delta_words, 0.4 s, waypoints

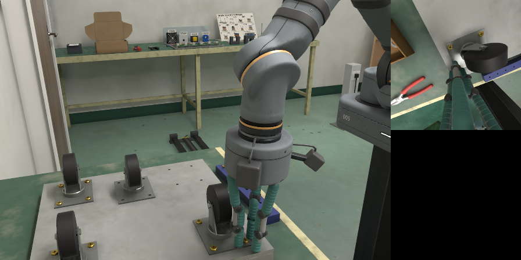R 84 390 487, -4 100 5, -63 -6 77, 19. Base. Camera 1215, -1 36 93, 100 2 0

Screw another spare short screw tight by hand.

R right 2 away 3 ccw 20 close 19 B500500500
